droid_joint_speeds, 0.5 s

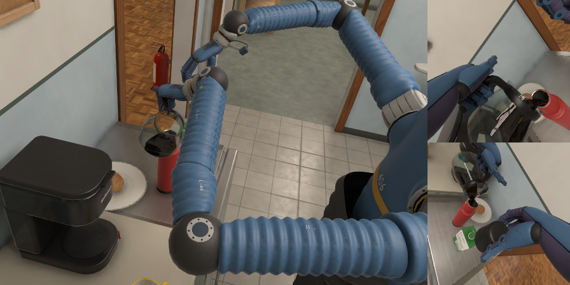R joints 126 65 -119 112 -84 52 -166, 682 -340 327, 0 0 -100, 85 53 0, 77, tips 14 -1 144, 24 91 143, 6 92 144, -11 86 139. L joints 85 19 -77 103 38 -85 67, 754 -118 298, 27 1 -96, -94 21 -27, 0, tips 60 -116 88, 22 -40 57, 5 -37 54, -12 -35 47. Torso joints 477. Camera 464 827 958, 10 -80 -60, -97 -21 12

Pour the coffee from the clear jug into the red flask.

[0.00, 0.00, 0.00, 0.00, 0.00, 0.00, 0.00, 0.46, 0.000, 0.000, 0.000, 0.000, 0.000, 0.000, 0.000, 0.000, 0.000, 0.000, 0.000, 0.000, 0.07, -0.08, -0.06, -0.07, 0.03, -0.11, -0.10, 1.00, 0.000, 0.000, 0.000, 0.000, 0.000, 0.000, 0.000, 0.000, 0.000, 0.000, 0.000, 0.000, 0.000]
